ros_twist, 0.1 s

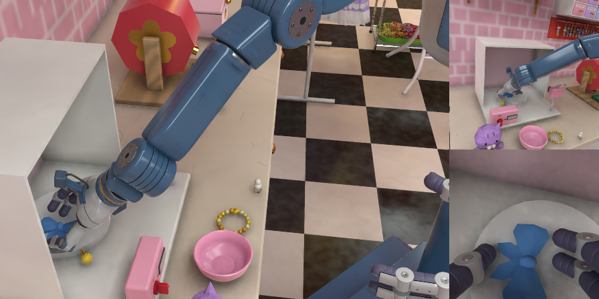R 800 -327 897, 50 -54 -68, -57 -79 21, 48, tips 0 -33 145, 12 32 147, -12 32 147. L 583 176 1183, 30 -95 -6, -95 -31 8, 126, tips 0 75 145, 12 -74 147, -12 -74 147. Camera 962 348 1592, -48 -61 -64, -79 61 1

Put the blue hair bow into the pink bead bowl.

right_twist: {linear: {x: -0.005, y: 0.002, z: -0.007}, angular: {x: 0.00, y: 0.00, z: 0.00}}
right_gripper: {position: 0.049}
right_thumb: {thumb_x: 0.000, thumb_y: 0.000, thumb_z: 0.000}
right_index: {index_x: 0.000, index_y: 0.000, index_z: 0.000}
right_middle: {middle_x: 0.000, middle_y: 0.000, middle_z: 0.000}
left_twist: {linear: {x: 0.000, y: 0.000, z: 0.000}, angular: {x: 0.00, y: 0.00, z: 0.00}}
left_gripper: {position: 0.126}
left_thumb: {thumb_x: 0.000, thumb_y: 0.000, thumb_z: 0.000}
left_index: {index_x: 0.000, index_y: 0.000, index_z: 0.000}
left_middle: {middle_x: 0.000, middle_y: 0.000, middle_z: 0.000}
